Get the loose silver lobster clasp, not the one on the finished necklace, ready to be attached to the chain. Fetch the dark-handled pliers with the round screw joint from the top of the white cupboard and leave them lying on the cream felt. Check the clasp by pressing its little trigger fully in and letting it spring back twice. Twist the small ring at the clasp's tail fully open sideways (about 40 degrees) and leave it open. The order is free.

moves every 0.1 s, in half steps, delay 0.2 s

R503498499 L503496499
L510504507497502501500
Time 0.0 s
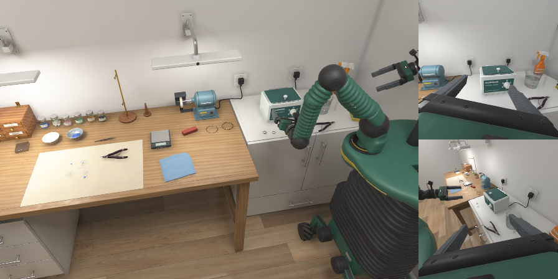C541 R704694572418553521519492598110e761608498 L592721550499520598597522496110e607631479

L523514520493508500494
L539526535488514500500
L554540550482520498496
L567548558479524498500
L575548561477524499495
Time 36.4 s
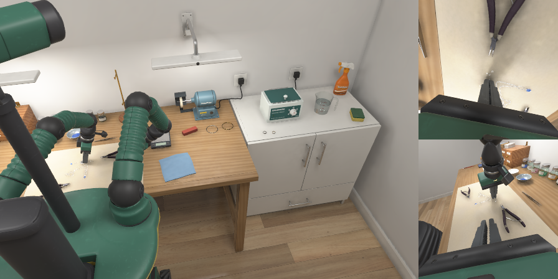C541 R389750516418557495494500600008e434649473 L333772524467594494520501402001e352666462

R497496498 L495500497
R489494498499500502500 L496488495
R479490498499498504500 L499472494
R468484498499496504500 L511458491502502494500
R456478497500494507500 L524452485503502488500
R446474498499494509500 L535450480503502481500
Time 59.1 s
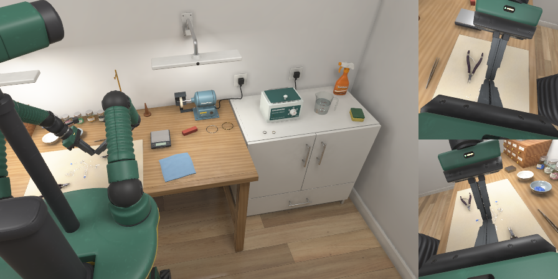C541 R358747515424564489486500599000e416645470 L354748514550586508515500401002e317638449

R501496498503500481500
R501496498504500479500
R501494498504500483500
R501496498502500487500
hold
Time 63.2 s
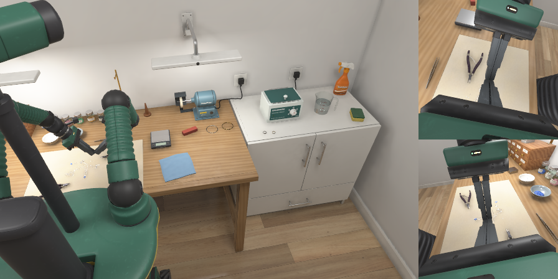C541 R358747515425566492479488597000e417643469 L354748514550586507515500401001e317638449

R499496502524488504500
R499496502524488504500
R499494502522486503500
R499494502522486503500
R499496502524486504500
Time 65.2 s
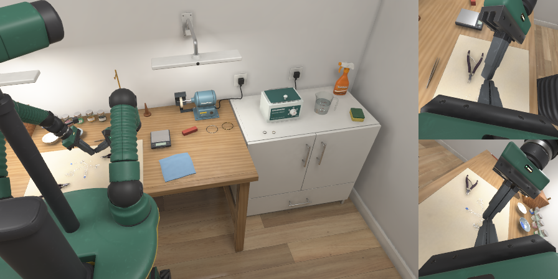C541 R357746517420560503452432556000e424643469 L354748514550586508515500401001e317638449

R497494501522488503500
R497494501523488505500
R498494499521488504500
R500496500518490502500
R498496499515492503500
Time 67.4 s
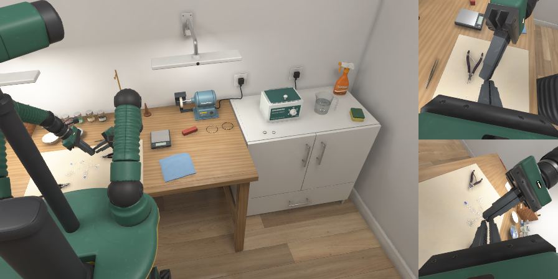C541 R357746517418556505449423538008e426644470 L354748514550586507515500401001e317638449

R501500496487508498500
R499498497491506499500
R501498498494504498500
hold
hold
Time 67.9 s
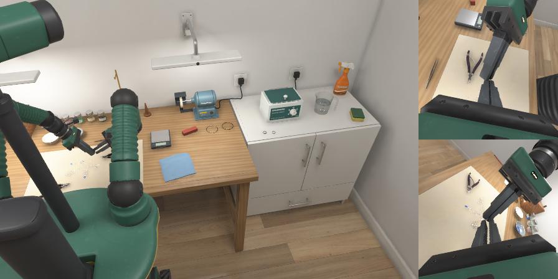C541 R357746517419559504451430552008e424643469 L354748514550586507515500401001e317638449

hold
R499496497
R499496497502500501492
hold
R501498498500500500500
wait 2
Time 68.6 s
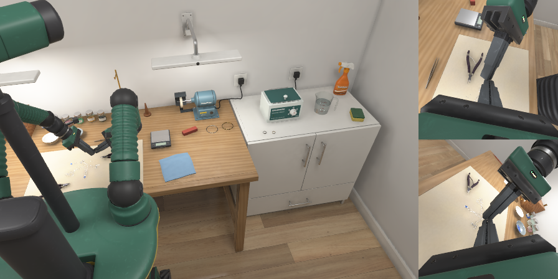C541 R357746517419559504451430552000e424643469 L354748514550586507514500401001e317638449

R501496496494504498500
R501498496488506500500
R501498496484508499500
R501498496482510498500
R501498496481512497500
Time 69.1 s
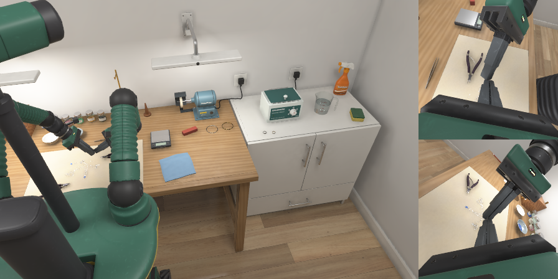C541 R357747517420560503453434559000e423643469 L354748514550586507514500401001e317638449

R502498494481512497500
R502498494484510499500
R501498496487506498500
hold
hold
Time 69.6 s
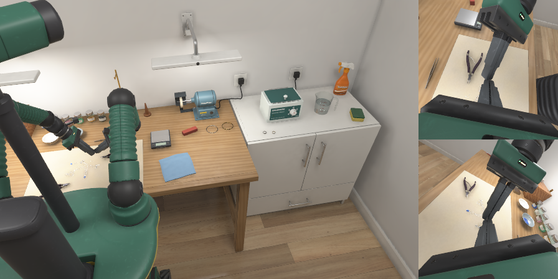C541 R357747517421562501458445572000e422642469 L354748514550586507514500401001e317638449

hold
R499496497506498502500
R499496497513492502500
R501496498519488503500
R501494498521486504500
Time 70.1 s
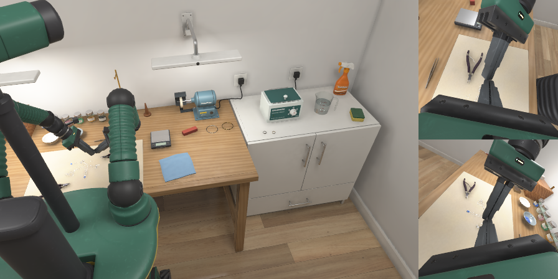C541 R357747517422562501457444571000e422642469 L354748514550586507514500401001e317638449

R498494499524486504500
R498494499524486504500
R498494499524486504500
R498496499524486504500
R499496497519488503500
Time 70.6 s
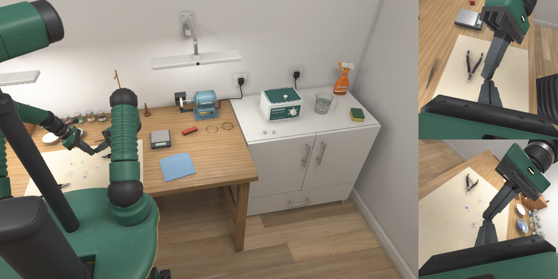C541 R357746517419559504451429551000e425643469 L354748514550586507514500401001e317638449

R499496497513492502500
R499496497506496502500
R498496496502498501500
hold
hold
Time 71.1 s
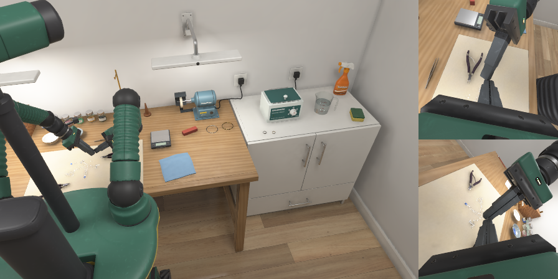C541 R357746517418557506450424540000e426643470 L354748514550586507514500401001e317638449

hold
R499498497496502499500
R499498497489506498500
R501498496485508497500
R501498496482510498500
R501500496481510500500
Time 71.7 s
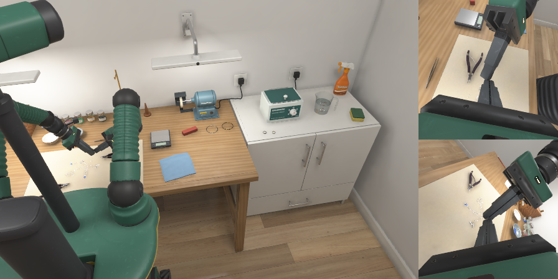C541 R357746517419558505450426545000e425643469 L354748514550587507514500401001e317638449

R501500496482510498500
R501500496481512497500
R499498494481512497500
R499498494481510497500
R501498496482510498500
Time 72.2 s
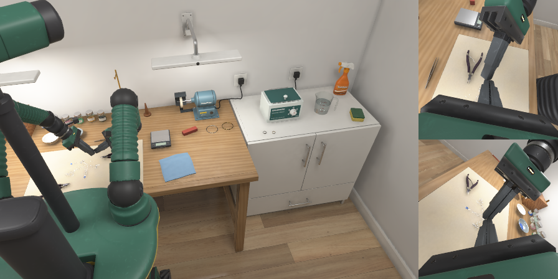C541 R357747517420560503454436561000e424642469 L354748514550587507514500401001e317638449

R501498496484508499500
R501498496487508498500
hold
hold
hold
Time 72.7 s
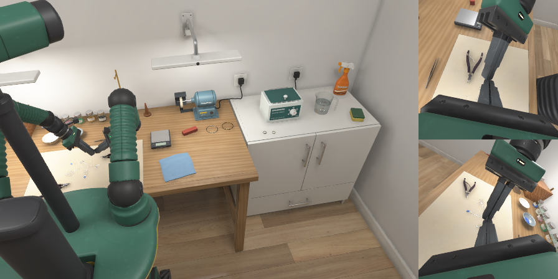C541 R357747517422562501458446573000e422642469 L354748514550587507514500401001e317638449

R499498494494502498500
R499498494488506500500
R499498494486508500500
R499498494484508499500
R499498494482510498500
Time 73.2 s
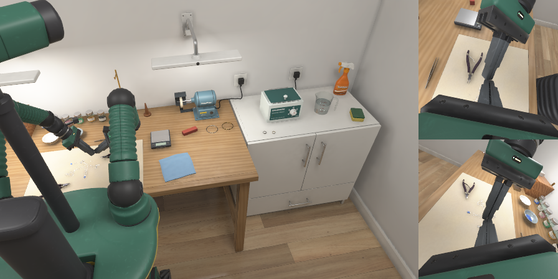C541 R357747516422563500461451578000e421642469 L354748514550586507514500401001e317638449

R500498493482510498500
R500498493482510498500
R499498494483508496500
R499498494485508497500
R499498494488506500500e487504501
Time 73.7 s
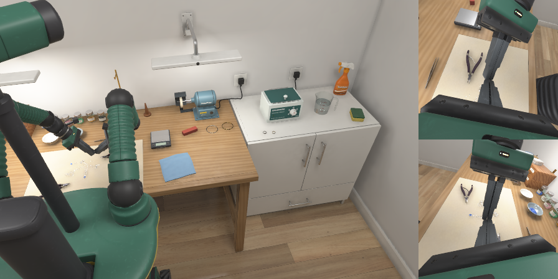C541 R358747516424565497467466588000e420643469 L354748514550587507514500401001e317638449

R499498494493504500500
hold
hold
hold
R499496497500498500510
R499496497500498500509
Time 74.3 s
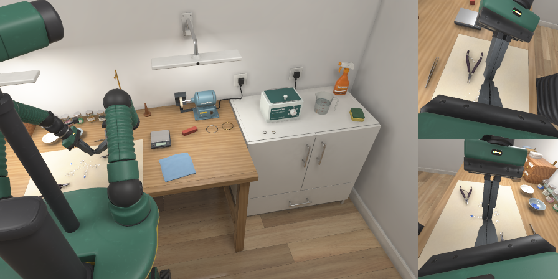C541 R358748516424565496470470591000e418643469 L354748514550587507514500401001e317638449

hold
hold
hold
hold
hold
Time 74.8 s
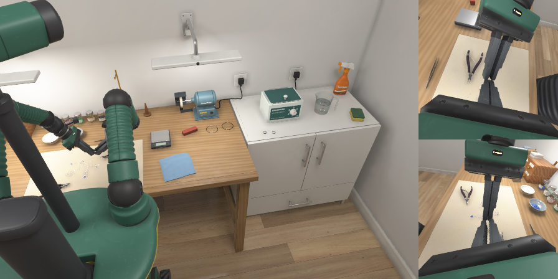C541 R358747516424565495469470590008e418643469 L354748514550586507514500401001e317638449

hold
hold
hold
hold
R510492499
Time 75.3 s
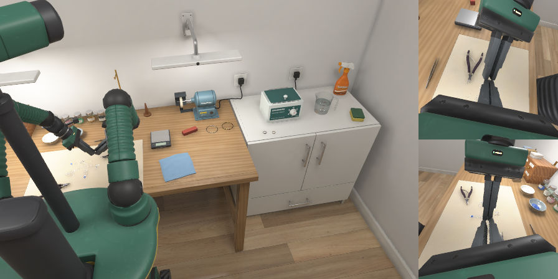C541 R358747516424565495469470590008e418643469 L354748514550586507515500401001e317638449

R522486500500502500500
R537480498495504497500
R550478493488508492500 L498498499
R572470490482512491500 L491506506500500507500
R590464487477516487500 L483516515499500516500
R598460486474516485500 L474526526496500524500
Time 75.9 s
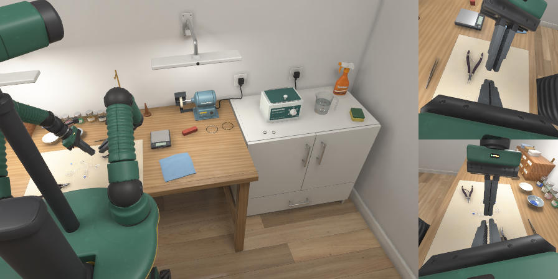C541 R369743515427568495473478594008e421638466 L353749515548587507514500401001e317638450

R593462487476516486500 L465534535496500531500
R574470489481512490500 L460540538496498536500
R552480491487508491500 L458542542496498538500
R528488494492504494500 L456542541496500538500
L457542539497500537500
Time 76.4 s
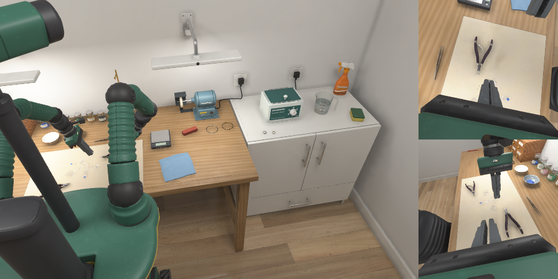C541 R390735512433574491485498599008e426632461 L344758524523597503515500401001e329647457

L462536535497500534500
L470530528498500528500
L481522518500500519500
L490518508
L494514501501498503500
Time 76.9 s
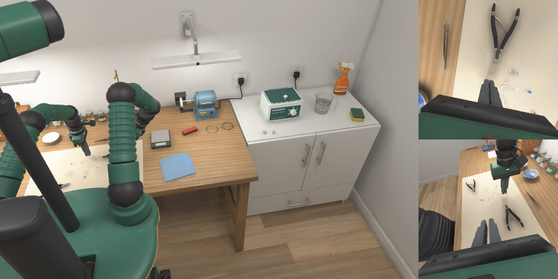C541 R391734512434574490485500599008e426632460 L336767532499600500515500401001e339662463

L496514499
L498514499
L499514497
L499508497
hold
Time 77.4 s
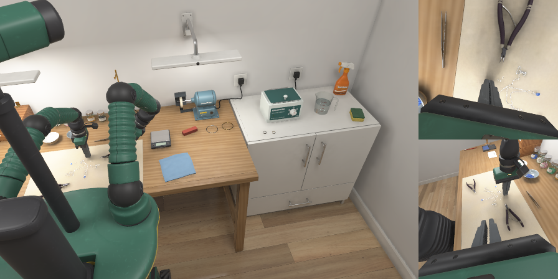C541 R391734512434574490485500599008e426632460 L335772533497600500515500401001e339666464

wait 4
L498496499
hold
hold
hold
L499496497500500500513
hold
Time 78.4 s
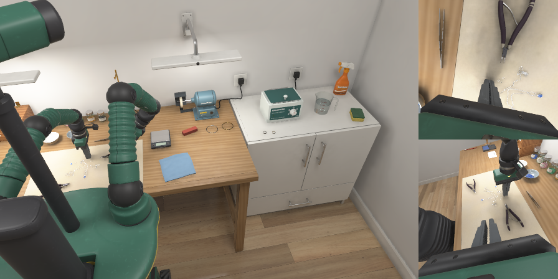C541 R391734512434574490485500599008e426632460 L335773533497600500515500401001e339666464

hold
hold
hold
hold
L498484499
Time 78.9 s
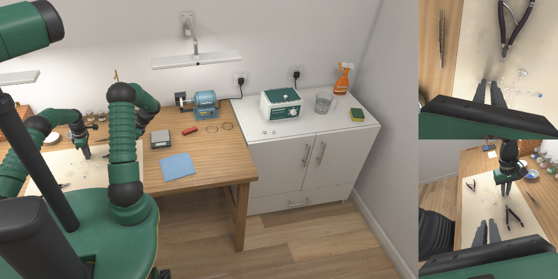C541 R391734512434574490485500599008e426632460 L335773533497600500515500401014e339666464

L497470501
L494466498503500492500
L490468493504500483500
L485464490503500473500
L483460489503500466500
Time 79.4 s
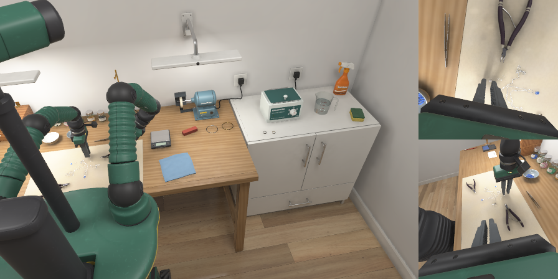C541 R391734512434574490485500599008e426632460 L335768533500600501515501401014e336661463

L482456488505500463500
L483456486505500463500
L484456487505500463500
L486458488504500464500
L489466491504500472500
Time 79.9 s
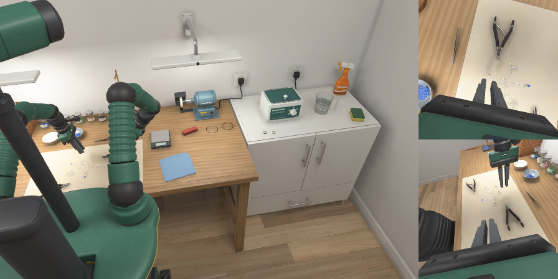C541 R391734512434574490485500599008e426632460 L330757531532594506516501401014e317653459

L493476493503500481500
L497486493500502488500
hold
hold
hold
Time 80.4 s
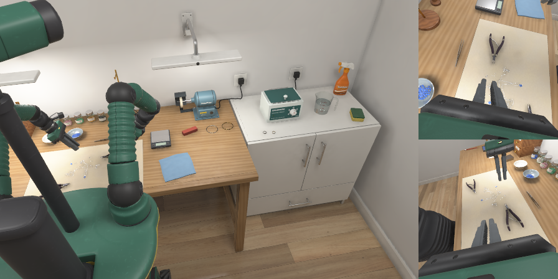C541 R391734512434574490485500599008e426632460 L328752529546588507515500401014e309653457

hold
hold
hold
hold
hold
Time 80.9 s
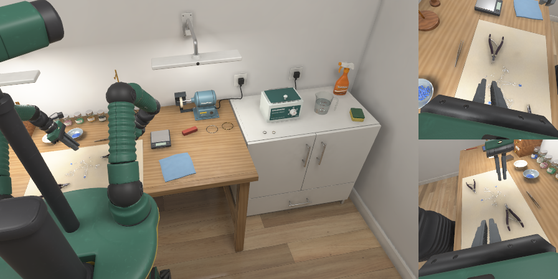C541 R391734512434574490485500599008e426632460 L328752529547588507515500401014e309653457

hold
hold
hold
hold
hold
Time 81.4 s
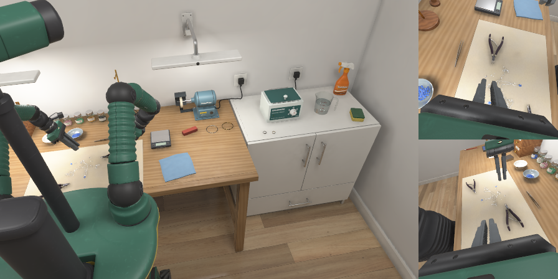C541 R391734512434574490485500599008e426632460 L328752529547588507515500401014e309653457

done
